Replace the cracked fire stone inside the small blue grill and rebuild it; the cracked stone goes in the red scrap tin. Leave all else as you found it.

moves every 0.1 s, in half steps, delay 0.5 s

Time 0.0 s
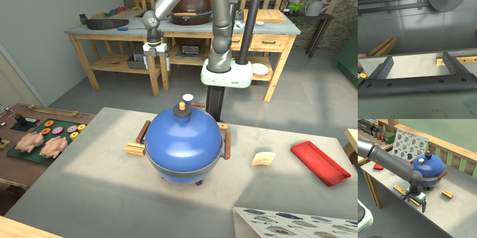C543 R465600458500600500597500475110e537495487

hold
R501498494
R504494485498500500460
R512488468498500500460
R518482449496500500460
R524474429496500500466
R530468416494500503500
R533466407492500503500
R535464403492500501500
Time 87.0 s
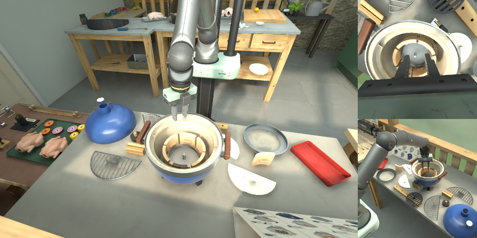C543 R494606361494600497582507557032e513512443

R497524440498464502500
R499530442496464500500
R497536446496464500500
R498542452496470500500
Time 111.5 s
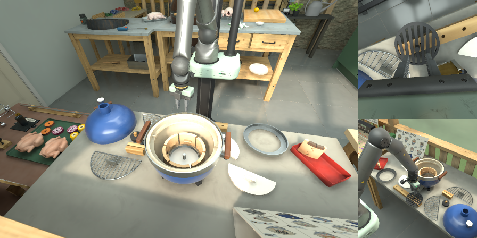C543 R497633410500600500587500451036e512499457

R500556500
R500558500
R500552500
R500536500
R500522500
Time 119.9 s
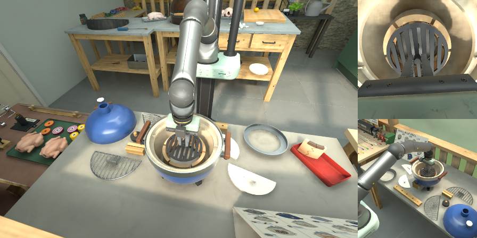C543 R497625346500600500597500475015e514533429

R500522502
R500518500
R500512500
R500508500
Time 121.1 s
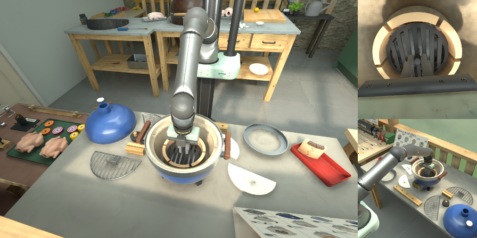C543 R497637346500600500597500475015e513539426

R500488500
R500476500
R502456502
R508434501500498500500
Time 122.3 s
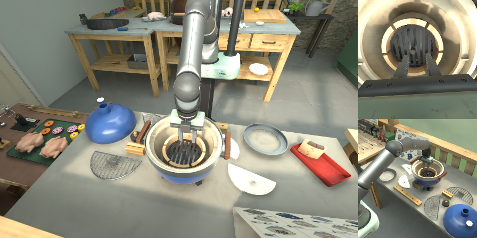C543 R505616348500600499598500483019e518523433

R608510523500468500500
R604520523502468500500
R599534522502472500500
R595548518500472500500
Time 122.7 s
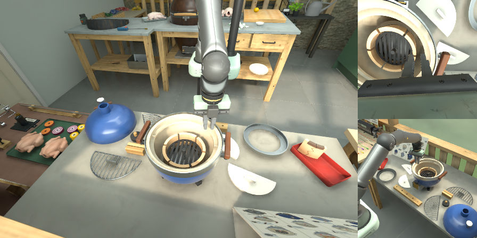C543 R526607353500600499600500505013e526514437

R587562517500474500500
R579574516500478500500
R562586514500482500500
R548592510500486498500
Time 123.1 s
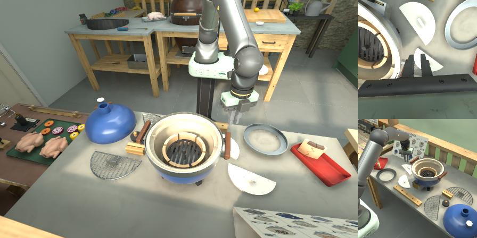C543 R552611358500600500595500530013e535512438

R529586504500492498500
R516574502500496500500
R506552501
R502532502
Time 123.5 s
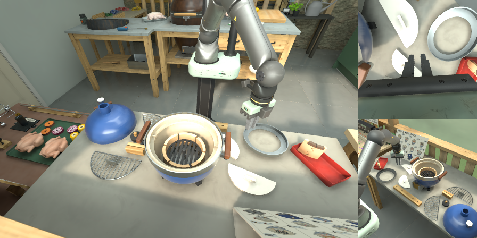C543 R568625362499600500589501545013e543519433

R500514502
hold
hold
R498506498
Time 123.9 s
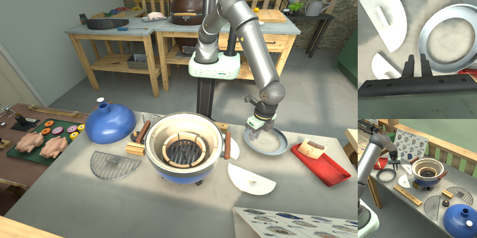C543 R574642363500600500586500550013e546528428

R500516498
R500530498
R500540500500498500500
R500540500
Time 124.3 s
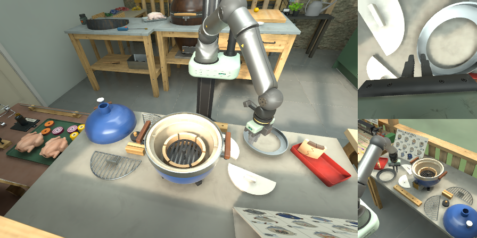C543 R574645363500600500586500550013e547529427

R500536500
R500526500
R500516500
hold
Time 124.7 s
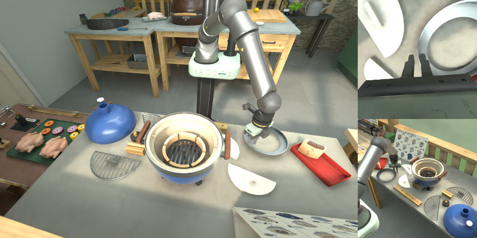C543 R573651363500600500586500551013e547533425

R500502500
R500502500498500500487
hold
hold
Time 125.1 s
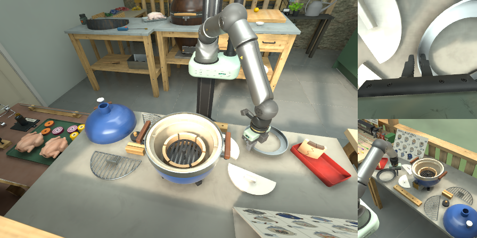C543 R574657363500600500586500551013e548537424

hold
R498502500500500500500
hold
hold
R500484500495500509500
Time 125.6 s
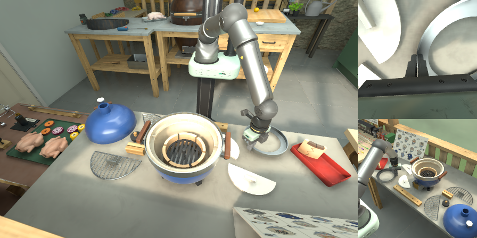C543 R574657363500600499586500550003e548537424

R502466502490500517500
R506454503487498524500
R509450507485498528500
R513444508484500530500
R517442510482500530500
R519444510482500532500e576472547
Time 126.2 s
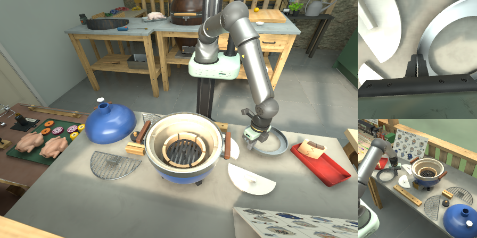C543 R574654363494600496586507550003e552533426

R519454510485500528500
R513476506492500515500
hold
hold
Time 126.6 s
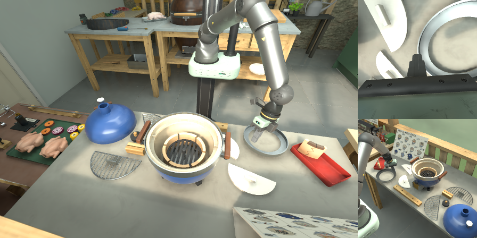C543 R576642364473595483582532548000e568524435

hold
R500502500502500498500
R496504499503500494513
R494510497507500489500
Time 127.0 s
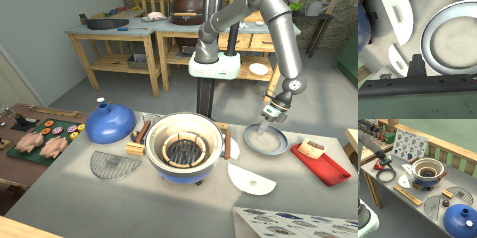C543 R579636366461589477577545545000e577522441

R491514495510500483500
R491518495513500478500
R489520493515500474500
R489522493517500472500
R487522494517500472500
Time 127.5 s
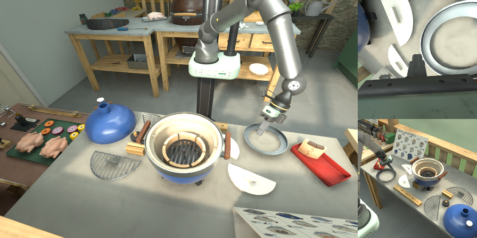C543 R578637366464591479578542546011e573522439

R489516493515500474500
R491514495512500480500
R496508497506500487500
R498506500505500491500
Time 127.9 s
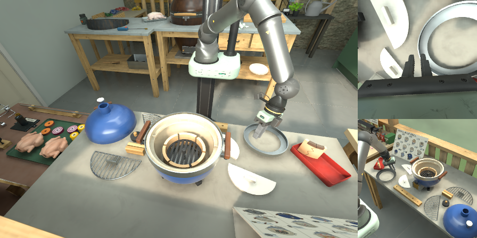C543 R576641364480597488584523549013e560524432

hold
hold
R502500500
hold
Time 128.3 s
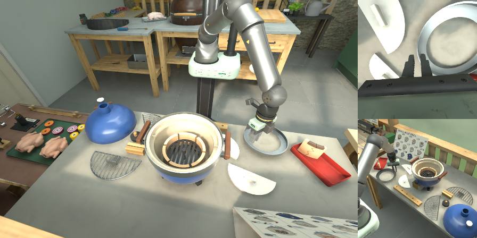C543 R574644363497600498586504551013e548528428

hold
hold
R500506500
R498516500
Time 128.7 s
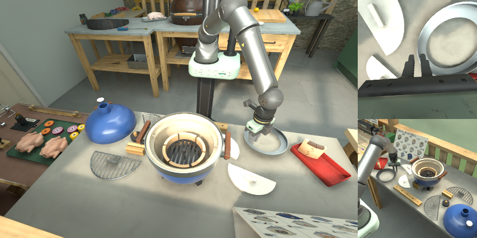C543 R574645363500600500586500551013e547529428

R498530500500502500500
R500542500
R500544500
R500538500
R500526498
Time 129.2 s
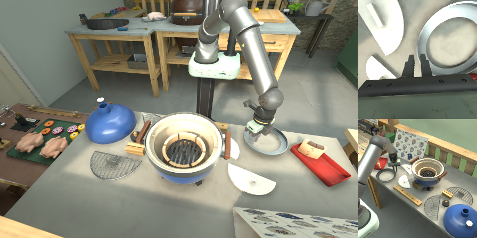C543 R574646363500600500586500551013e547530427

R500516498
hold
R500502502
R500502502500500500487
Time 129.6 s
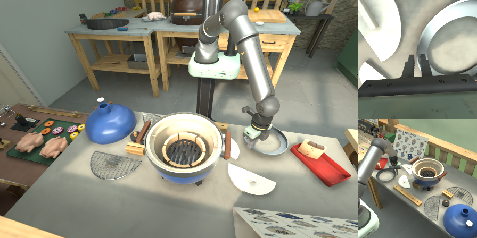C543 R574656363500600500587500550013e548535425

hold
hold
hold
hold
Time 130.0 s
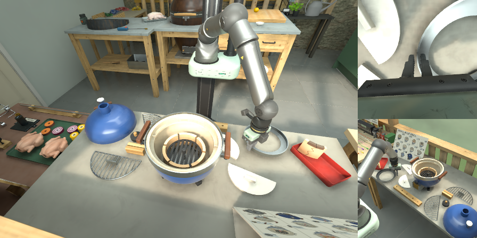C543 R574657363500600500587500550013e548537424

hold
R500484502495500509500
R502466502490500517500
R506454503487500524500
R509450505485500526500
R513444506483500528500
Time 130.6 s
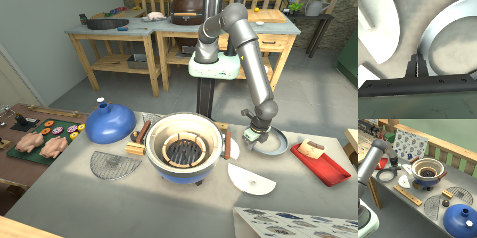C543 R574657363500600500586500550003e548537424

R517440508482500532500
R522440511482500532500
R526444515482500532500
R528446515482500532500
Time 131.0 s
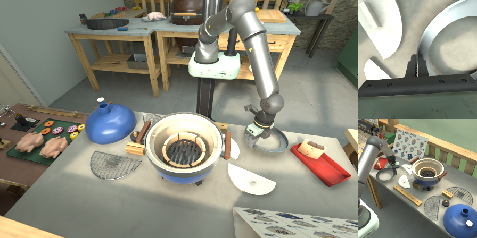C543 R575650364487599492586516549003e560528430

R530448516484500532500
R532448518483500528500
R530444518487500524500
R518432512494500513500
